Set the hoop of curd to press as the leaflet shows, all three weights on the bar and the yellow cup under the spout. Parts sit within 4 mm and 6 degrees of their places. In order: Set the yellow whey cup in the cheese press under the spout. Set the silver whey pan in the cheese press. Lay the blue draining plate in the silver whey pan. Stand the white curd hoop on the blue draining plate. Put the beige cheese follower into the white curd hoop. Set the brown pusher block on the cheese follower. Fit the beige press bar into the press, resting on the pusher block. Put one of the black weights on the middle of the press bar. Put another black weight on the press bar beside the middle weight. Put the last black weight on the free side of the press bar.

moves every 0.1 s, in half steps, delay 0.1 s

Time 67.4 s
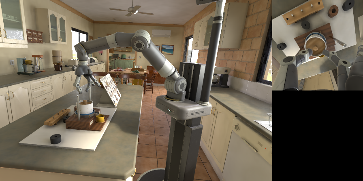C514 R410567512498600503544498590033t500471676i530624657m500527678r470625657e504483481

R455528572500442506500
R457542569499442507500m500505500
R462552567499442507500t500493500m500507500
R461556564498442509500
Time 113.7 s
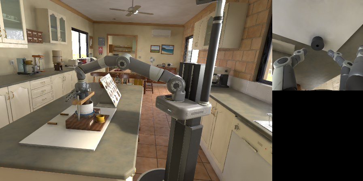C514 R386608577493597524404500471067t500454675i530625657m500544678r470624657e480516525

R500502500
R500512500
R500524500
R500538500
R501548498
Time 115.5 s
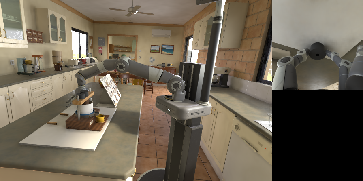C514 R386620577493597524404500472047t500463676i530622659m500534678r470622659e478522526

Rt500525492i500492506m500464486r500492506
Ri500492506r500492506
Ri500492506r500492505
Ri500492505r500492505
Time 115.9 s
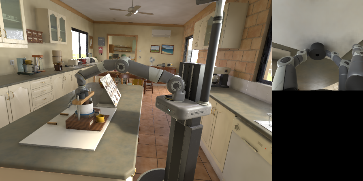C514 R386620577493597524404500472046t500464675i530613667m500533677r470612666e478522526

Ri500492505r500492505
Rr500492505
Ri500494503r500492504
Rr500491504
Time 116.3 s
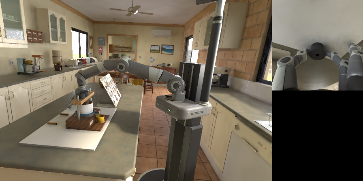C514 R386620577493597524404500472046t500464675i530604672m500533677r470603672e478522526

R498498499
Ri500496502r500496502
Ri500495502
hold
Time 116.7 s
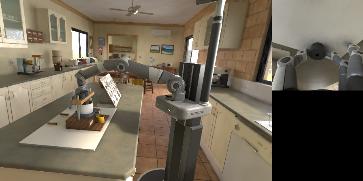C514 R386620577493597524404500472046t500464675i530599674m500533677r470595675e478522526

hold
R501480498
R500460497
R502430494
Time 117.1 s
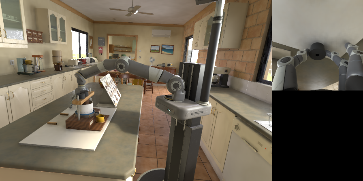C514 R385617576493597524404500471046t500464675i530595676m500533678r470595676e479521526

R508408488
R512394479
R519394469
R523398457
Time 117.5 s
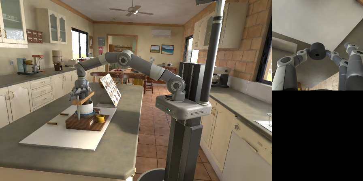C514 R387598573492597524404499471046t500464675i530595676m500533678r470595676e482510523

R527402449501500498500
R531408442e534434453
R533414433
R537422429
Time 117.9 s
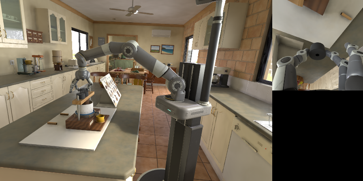C514 R393578561492597525404499471046t500464675i530595676m500533678r470595676e490494515

R539426426
R541430424
R540434419
R543440416
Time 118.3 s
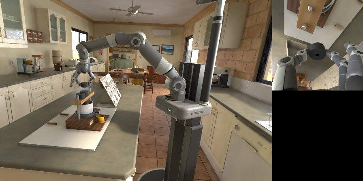C514 R402563545492596525404499471046t500464675i530595676m500533678r470595676e501481505

R545448413
R545472413
R541500417
R527528444
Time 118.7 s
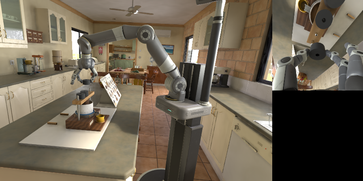C514 R412555526492596525404499471046t500464675i530595676m500533678r470595676e513471498

R511542475
R504532495
R503514500
hold
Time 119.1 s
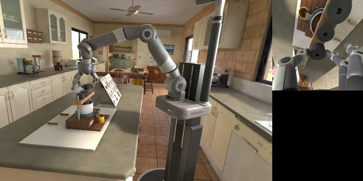C514 R414562521493597525404500471046t500464675i530595676m500533678r470595676e515470495

hold
hold
hold
R500496500
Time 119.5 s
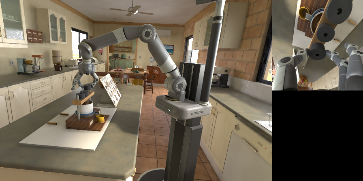C514 R414562521493597525404500471046t500464675i530595676m500533678r470595676e515470495

R500500500499500502500
R500506503
R502508501
R501508498
R501506498
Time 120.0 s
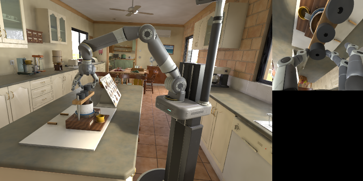C514 R414564522492597524404499471046t500464675i530595676m500533678r470595676e515470495

R500506500
R500506500
R501506498
R501506498
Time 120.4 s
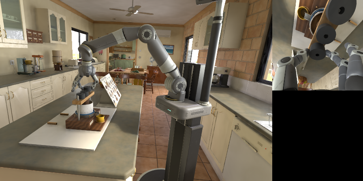C514 R414566521492597524404499471046t500464675i530595676m500533678r470595676e514471495

R501508498
R502506501
R502506501
R500506500
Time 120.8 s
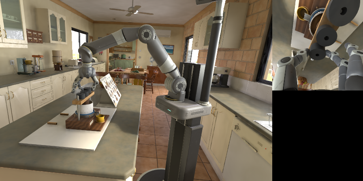C514 R414568521492597524404499471046t500464675i530595676m500533678r470595676e513471495

R501506498
R501502498
hold
hold
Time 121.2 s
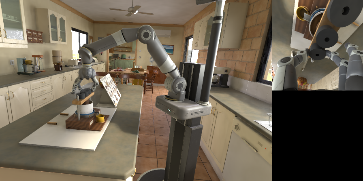C514 R414570521492597524404500471046t500464675i530595676m500533678r470595676e513472494

hold
hold
R502498501
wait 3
R500500500t500513497m500481495
Rt500500501m500499500
Rt500498500m500501500
Rt500497500m500502500
R503500500498500499500t500497499m500503499
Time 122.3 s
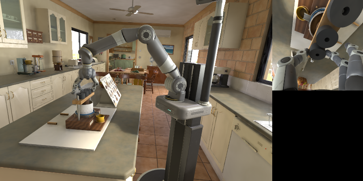C514 R414570521492597524404499471049t500462676i530595676m500535678r470595676e513472494

Rt500493500i500508496m500507500r500509496
R500500500t500495500i500518490m500508500r500519490
Ri500520488m500505500r500520488
Rt500498500i500518488r500516489
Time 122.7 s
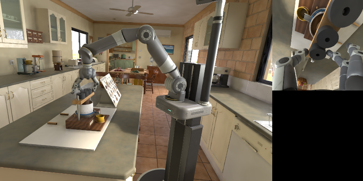C514 R415570521493597524404500471060t500457676i530603672m500541678r470603672e513472495

Ri500513490r500513490
R502492501i500509493r500509493
R500480500r500506495
R508464499
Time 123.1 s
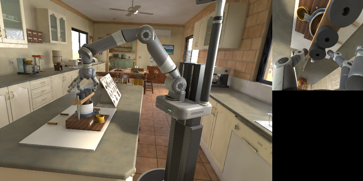C514 R414570521493597524404500471064t500456676i530622659m500543678r470622659e513472495

R524450497
R546444495
R566448493
R580454492
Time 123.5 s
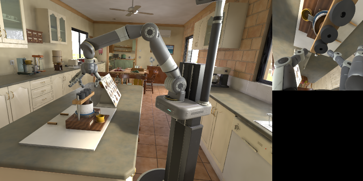C514 R420560521492597524404499471064t500456676i530624657m500543678r470624657e520467496

R586458491i500500499
R586464491501500498500
R583468492i500501499
R575474492
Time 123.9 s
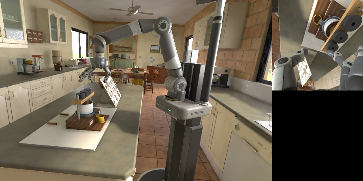C514 R438551519491597524404499471064t500456676i530623658m500543678r470624657e539457499

R559480495501502498500
R538488495
R518494497
R506498500
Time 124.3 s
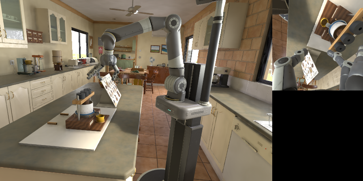C514 R451546518491597524404498471064t500456676i530625657m500543678r470624657e552454504

hold
R500500500
hold
hold
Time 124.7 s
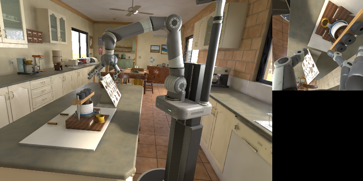C514 R452546518492597524404499472064t500456676i530625657m500543678r470624657e553454504

hold
hold
hold
hold
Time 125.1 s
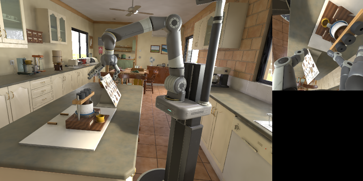C514 R452546518492597524404499472064t500456676i530625657m500543678r470624657e553454504

hold
